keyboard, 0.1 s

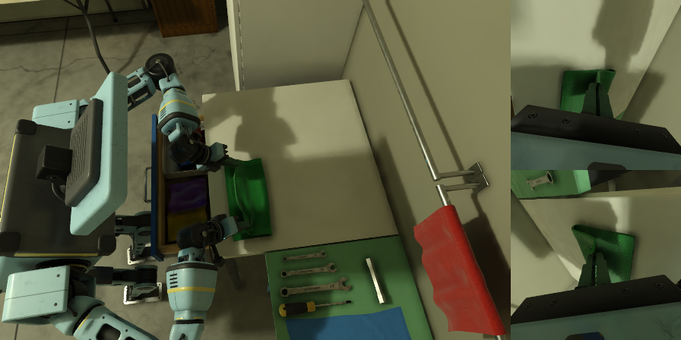R -45 1046 327, 63 68 37, -70 71 -13, 4. L -83 1046 545, 70 71 12, 70 -71 12, 3. Base. Camera 1212, -1 90 45, 100 1 0

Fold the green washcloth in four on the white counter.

R> a2 f4 L> a2 f4 x2
